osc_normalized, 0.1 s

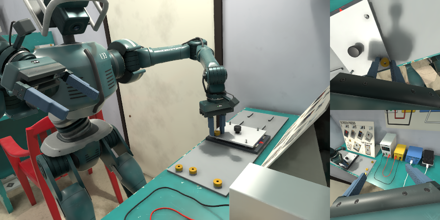R 395 -195 1111, 70 40 -59, 52 -85 4, 110. L 436 273 852, 0 0 -100, -55 -83 0, 30. Base. Camera 810 -392 1234, -64 68 -35, 75 65 -10

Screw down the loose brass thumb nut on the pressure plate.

[0.000, 0.000, 0.000, 0.000, 0.000, 0.000, -1.00, 0.001, -0.001, 0.002, 0.000, 0.003, 0.030, 0.83, 0.000, 0.000, 0.000]
